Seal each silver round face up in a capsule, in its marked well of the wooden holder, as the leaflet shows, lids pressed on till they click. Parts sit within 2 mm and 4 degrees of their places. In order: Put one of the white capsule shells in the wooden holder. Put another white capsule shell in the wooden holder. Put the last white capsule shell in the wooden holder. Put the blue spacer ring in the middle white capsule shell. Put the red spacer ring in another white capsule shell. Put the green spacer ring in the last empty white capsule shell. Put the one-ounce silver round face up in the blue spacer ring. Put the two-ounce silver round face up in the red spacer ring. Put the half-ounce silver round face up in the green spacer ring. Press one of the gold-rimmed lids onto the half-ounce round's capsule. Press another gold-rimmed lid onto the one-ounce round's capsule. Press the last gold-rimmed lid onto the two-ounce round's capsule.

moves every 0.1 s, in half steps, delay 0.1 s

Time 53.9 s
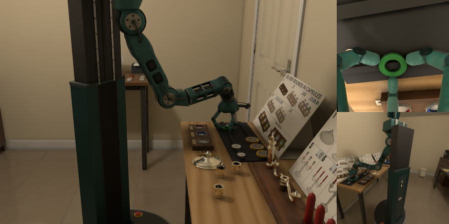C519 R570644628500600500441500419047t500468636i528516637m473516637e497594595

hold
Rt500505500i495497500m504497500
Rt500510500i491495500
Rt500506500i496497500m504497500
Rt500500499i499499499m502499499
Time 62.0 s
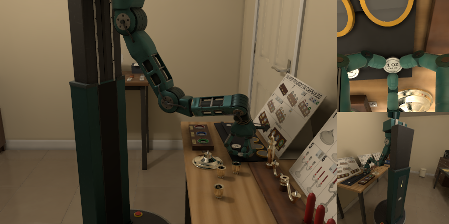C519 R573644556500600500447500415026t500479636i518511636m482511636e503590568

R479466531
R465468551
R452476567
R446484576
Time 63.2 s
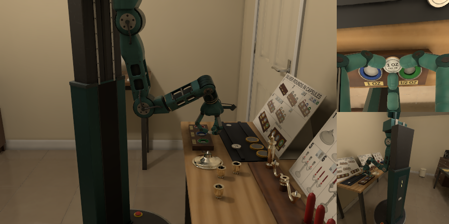C519 R544636597500600499447499415026t500478636i518511636m482511636e471601585

R467504547i496498498
R483502525i496498498m504498498
R494502508m504498498
Ri496498497
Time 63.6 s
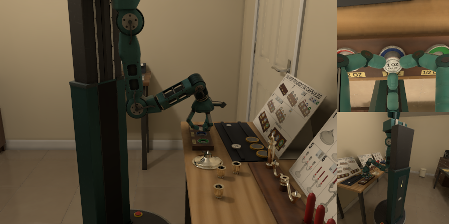C519 R538636605500600499447500415026t500478636i518511636m482511636e467602585

Ri496498497
Ri496498497
R500510498i496499498
R500522498
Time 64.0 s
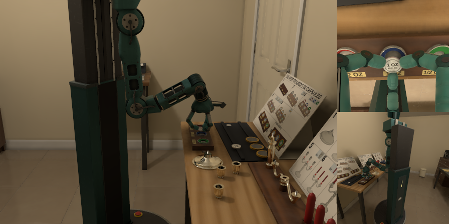C519 R538637605500600500447500415026t500478636i518510636m482511636e466602585

R498522498
R500516500i496499498
Ri496499498
R500502500i496499498m504498497
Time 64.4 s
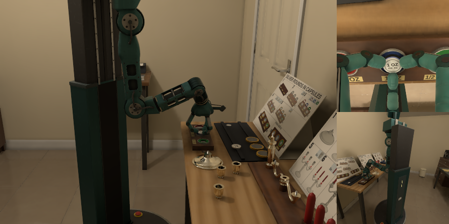C519 R538641605500600500447500415026t500478636i518510636m482511636e465602585

Ri496499498m504498497
Ri496499498m504498497
Ri497499498m503499498
Rt500501500i499500500m501500500
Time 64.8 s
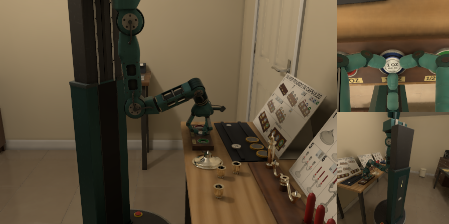C519 R538641605500600500447500415026t500478636i518510636m482511636e465602585

Rt500499500i501500500m499500500
Rt500498500i501501500m499501500
Rt500497500i503502500m498501500
Rt500494500i506503500m495503500
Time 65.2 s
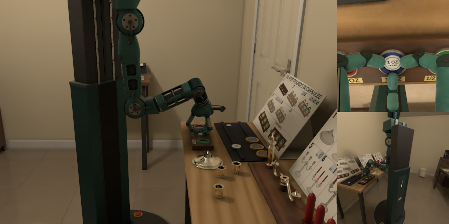C519 R538641605500600500447500415029t500476636i519511636m481511636e465602585

hold
hold
hold
Rt500500501m499501501
hold
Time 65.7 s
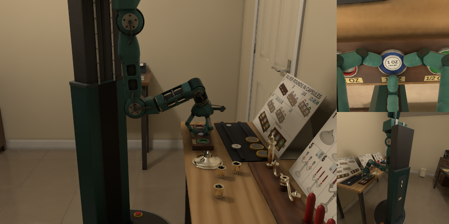C519 R538641605500600500447500415040t500472637i524514636m476514637e465602585

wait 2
R500494500
R500488500
R500480500
R504474498
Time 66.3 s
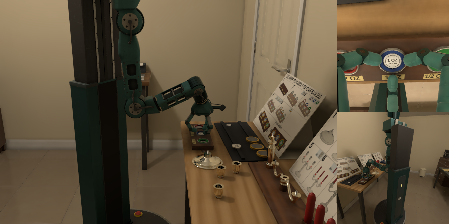C519 R538639605500600500447500415040t500472637i524514636m476514637e466602585

R520476483
R539484467
R559494448
R572500436
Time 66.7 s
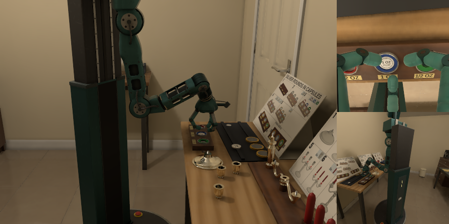C519 R545635599500600500447500415040t500472637i524514636m476514637e474601585

R578506432
R576510432
R576514432
R574516436
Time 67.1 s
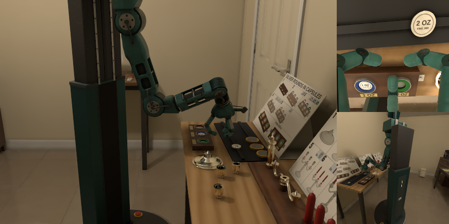C519 R561637584500600500447500415040t500472637i524514636m476514637e490597580

R560518446
R545516459
R525508477
hold
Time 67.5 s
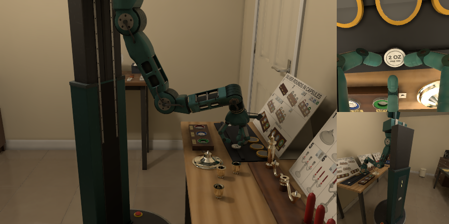C519 R572640575500600500447500415040t500472637i524514636m476514637e499593576

hold
hold
R500516502
R500528500
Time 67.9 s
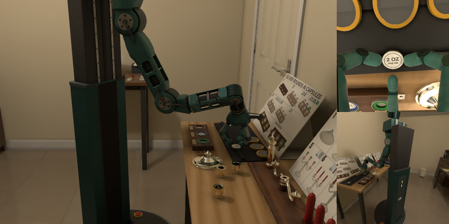C519 R572641575500600500447500415040t500472637i524514636m476514637e499593576

R498522500
hold
hold
hold
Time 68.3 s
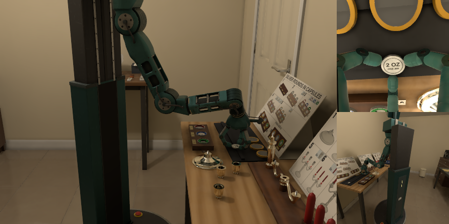C519 R571644575500600500447500415040t500472637i524514636m476514637e498594576

Rt500506500i496497501m505497500
Ri491495501
Ri496498500m505497500
Rt500499499i499499499m502499499
Rt500501498i496498496m504498497
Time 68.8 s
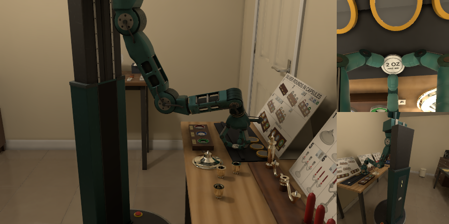C519 R572644575500600500447500415032t500476637i521512638m479512638e498594576

Rt500502497i495497496m505497496
R500498500t500501499i497498498m503498498
R500490500
R496478508
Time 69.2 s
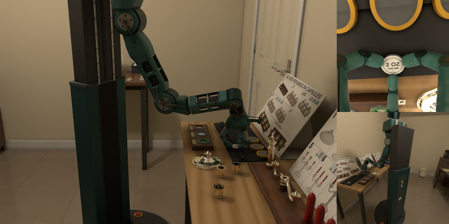C519 R571644575500600500447500415033t500475636i521512636m479512637e498594576

R487468522
R471468543
R460472563
R450480575t500502499
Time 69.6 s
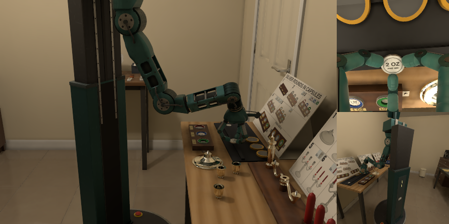C519 R567638582500600500447500415033t500475636i521512636m479512637e494596580

R446486580i496498498m504498498
R446492580
R446498580
R446500580
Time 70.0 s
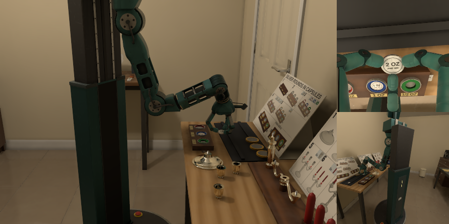C519 R556635599500600499447500415033t500475636i521512636m479512637e483599585

R446502582
R448504582
R448504580
R452504571
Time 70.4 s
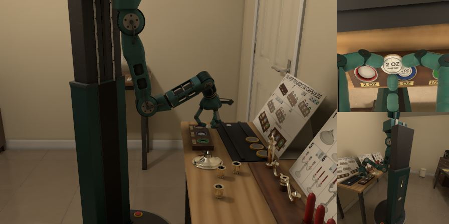C519 R545636616500600499447499415033t500475636i521512636m479512637e474601588

R460504557
R475504537
R490502516
hold
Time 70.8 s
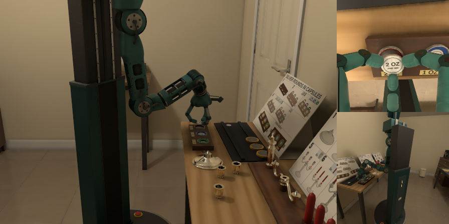C519 R538636626500600499447500415033t500475636i521512636m479512637e471601588

R500500500
R500500500502500500500
hold
hold
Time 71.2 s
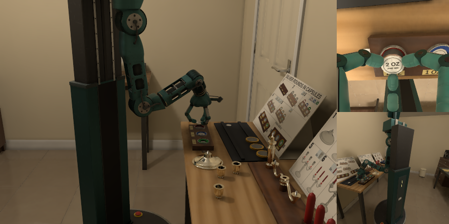C519 R537637627500600500447500415033t500475636i521512636m479512637e471601588

R498510498
R498522498
R500522500
R500514500
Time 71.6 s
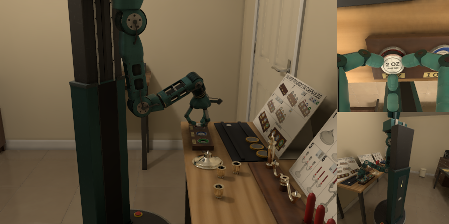C519 R537640626500600500447500415033t500475636i521512636m479512637e469602588

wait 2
R500500500
hold
Ri497498498m503498498
Rt500501500i499499500m501499500
Rt500499500i501500500m499500500
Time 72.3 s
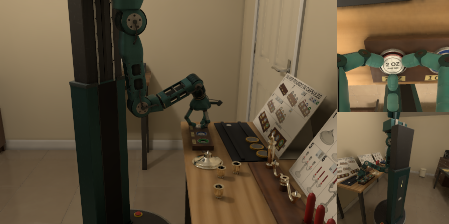C519 R537641627500600500447500415033t500475636i521512636m479512637e469602587

Rt500498500i501501500m499501500
Rt500497500i503502500m497502500
Rt500497500i503502500m497502500
hold
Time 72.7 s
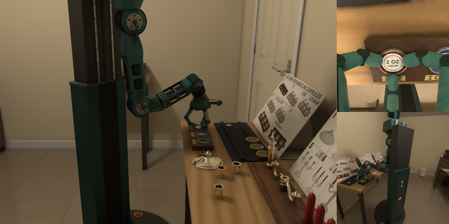C519 R537641627500600500447500415038t500472636i524514637m477513637e469602587

hold
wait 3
R500496500
R500488500
R500478500
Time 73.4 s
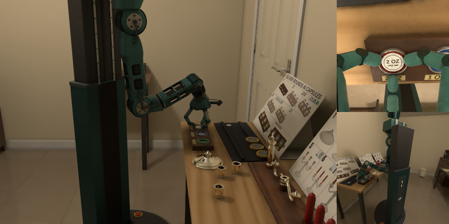C519 R537640627500600500447500415040t500471636i525514637m476514637e469602588

R502470502
R514464508
R528460513
R543466519
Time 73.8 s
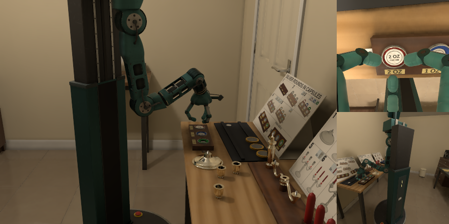C519 R540632628501600500447501415040t500471636i525514637m476514637e474601590

R545476519
R530486513
hold
hold
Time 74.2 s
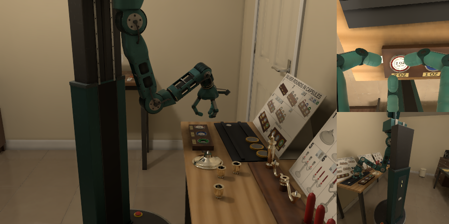C519 R547629631500600500447500415040t500471636i525514637m476514637e482599593

hold
hold
Rt500500501m499500500
Rt500494507i506503506m494503506
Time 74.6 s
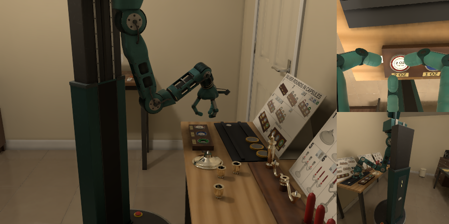C519 R546629631500600500447500415040t500471636i525514637m475514637e482599593

Rt500480514i520512515m479512515
Rt500458516i532519516m468519516
Rt500456509i537521509m464521509
Rm475514502
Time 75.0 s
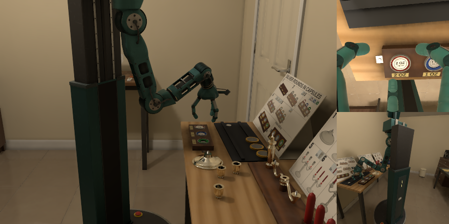C519 R546629631500600500447500415117t500431655i557533654m443533654e482599593

Rt500485498i516509498m484509498
hold
hold
hold
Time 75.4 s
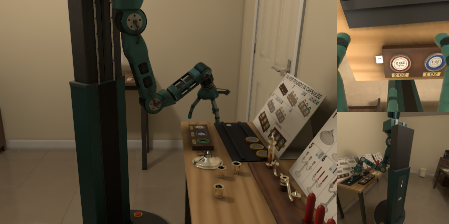C519 R546629631500600500447500415148t500416653i572542653m428542653e482599593

R502500500500498500500t500501500i499500500
R508500504500486500500t500509500i495497500m505497500
R518502507500472500500t500512500i490494500m510494500
R526502511500466500500t500510500i490494500m510494500
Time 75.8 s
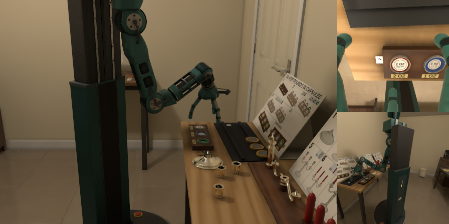C519 R548629632500600500456500410136t500424653i566538653m433538653e484599593

R532502515500466500500t500507499i491495499m509495499
R534504515500466500500t500505500i491495500m509495500
R534504515500466500500t500505500i490494500m510494500
R534504515500466500500t500506500i489494500m510494500
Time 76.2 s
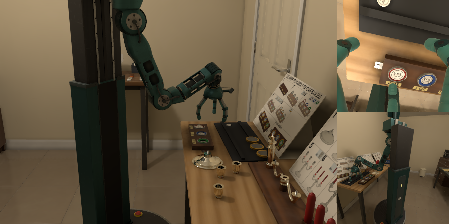C519 R555630635500600500480500402112t500433653i554531653m445531653e493595596

R534506515500466500500t500507500i490494500m510494500
R532506515500466500500t500508500i490494500m510494500
R532506515500466500500t500508500i490494500m510494500
R534508515500468500500t500509500i490494500m510494500
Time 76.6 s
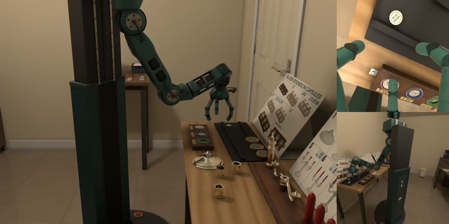C519 R562631638500600500505500400086t500443653i542524653m458524653e503590599

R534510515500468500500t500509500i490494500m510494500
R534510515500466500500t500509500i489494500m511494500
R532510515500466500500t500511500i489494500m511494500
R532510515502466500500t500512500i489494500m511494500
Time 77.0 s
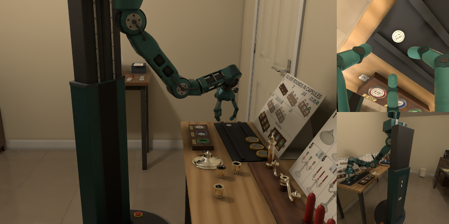C519 R570634641500600499530499404059t500455653i529517653m471517653e513583603

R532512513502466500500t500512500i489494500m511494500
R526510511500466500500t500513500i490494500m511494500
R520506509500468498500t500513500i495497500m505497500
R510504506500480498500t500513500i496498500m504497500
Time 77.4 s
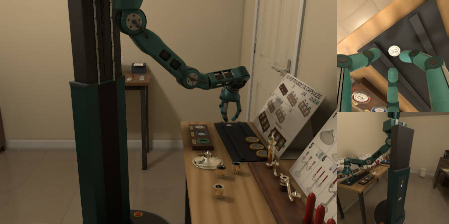C519 R575636644500600500552500415030t500471653i518510653m482510653e523574607

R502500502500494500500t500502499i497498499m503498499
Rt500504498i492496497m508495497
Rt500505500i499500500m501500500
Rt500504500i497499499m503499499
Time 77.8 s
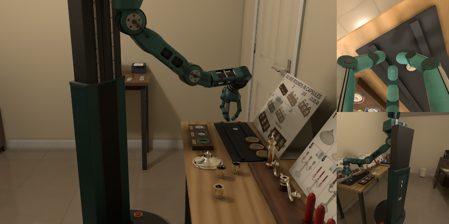C519 R576636644500600500555500416017t500479652i513507651m487507651e524572607

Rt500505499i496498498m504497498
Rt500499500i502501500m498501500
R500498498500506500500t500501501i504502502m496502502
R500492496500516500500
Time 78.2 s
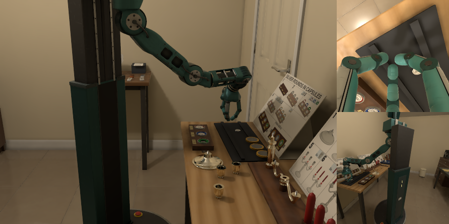C519 R576636644500600500553500415017t500481652i513508651m487508652e523573607

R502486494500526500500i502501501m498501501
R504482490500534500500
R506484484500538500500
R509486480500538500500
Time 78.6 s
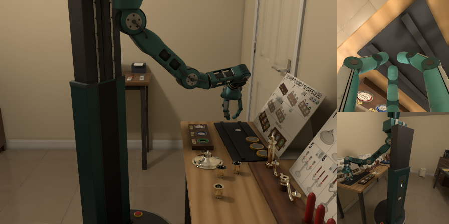C519 R577633642500600500533500405019t500482653i515509653m485509653e520577604

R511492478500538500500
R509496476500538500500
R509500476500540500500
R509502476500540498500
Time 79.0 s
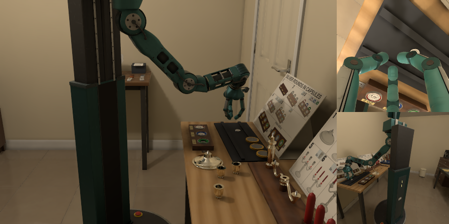C519 R579631637499600500504500400019t500482653i515509653m485509653e517581601

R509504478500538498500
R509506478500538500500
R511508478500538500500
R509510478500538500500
